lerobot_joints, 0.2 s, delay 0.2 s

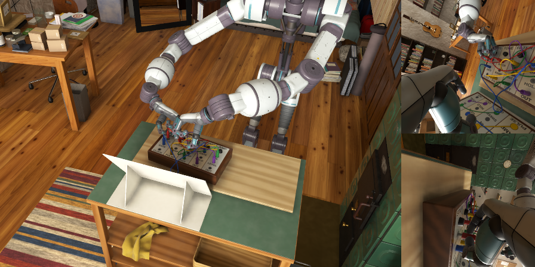R joints 29 53 -25 80 127 -52 -154, 721 -380 907, 84 31 -45, -32 95 7, 0, tips 23 43 133, 27 70 136, 9 56 78. L joints 86 -2 -70 40 99 -58 -94, 882 -234 1051, 46 -20 -87, 40 92 0, 35, tips 23 -20 140, 23 -96 141, 9 -54 93. Torso joints 554. Base. Camera 1869 211 2044, -71 -26 -66, -38 92 4
{"right_j1.pos": 29.5, "right_j2.pos": 52.7, "right_j3.pos": -25.4, "right_j4.pos": 80.4, "right_j5.pos": 127.5, "right_j6.pos": -52.4, "right_j7.pos": -154.2, "right_grip.pos": 0, "right_thumb_x.pos": 23.2, "right_thumb_y.pos": 43.2, "right_thumb_z.pos": 133.3, "right_index_x.pos": 27.3, "right_index_y.pos": 69.6, "right_index_z.pos": 136.0, "right_middle_x.pos": 8.9, "right_middle_y.pos": 55.6, "right_middle_z.pos": 78.3, "left_j1.pos": 85.7, "left_j2.pos": -1.7, "left_j3.pos": -70.4, "left_j4.pos": 40.3, "left_j5.pos": 99.2, "left_j6.pos": -57.9, "left_j7.pos": -94.2, "left_grip.pos": 29, "left_thumb_x.pos": 23.1, "left_thumb_y.pos": -20.1, "left_thumb_z.pos": 140.1, "left_index_x.pos": 23.1, "left_index_y.pos": -96.2, "left_index_z.pos": 141.2, "left_middle_x.pos": 8.7, "left_middle_y.pos": -54.2, "left_middle_z.pos": 92.7, "t1.pos": 553.9, "forward.pos": 0.0, "left.pos": 0.0, "turn_left.pos": 0.0}

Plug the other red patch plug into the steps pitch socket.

{"right_j1.pos": 29.5, "right_j2.pos": 51.2, "right_j3.pos": -25.4, "right_j4.pos": 78.3, "right_j5.pos": 127.1, "right_j6.pos": -53.1, "right_j7.pos": -155.7, "right_grip.pos": 0, "right_thumb_x.pos": 27.1, "right_thumb_y.pos": 63.6, "right_thumb_z.pos": 121.8, "right_index_x.pos": 32.0, "right_index_y.pos": 49.9, "right_index_z.pos": 123.0, "right_middle_x.pos": 8.9, "right_middle_y.pos": 55.6, "right_middle_z.pos": 78.4, "left_j1.pos": 85.9, "left_j2.pos": -2.0, "left_j3.pos": -70.3, "left_j4.pos": 39.8, "left_j5.pos": 99.3, "left_j6.pos": -58.1, "left_j7.pos": -94.4, "left_grip.pos": 30, "left_thumb_x.pos": 22.5, "left_thumb_y.pos": -20.2, "left_thumb_z.pos": 140.2, "left_index_x.pos": 23.2, "left_index_y.pos": -95.9, "left_index_z.pos": 141.1, "left_middle_x.pos": 8.7, "left_middle_y.pos": -54.2, "left_middle_z.pos": 92.8, "t1.pos": 553.3, "forward.pos": -0.1, "left.pos": -0.1, "turn_left.pos": 0.0}
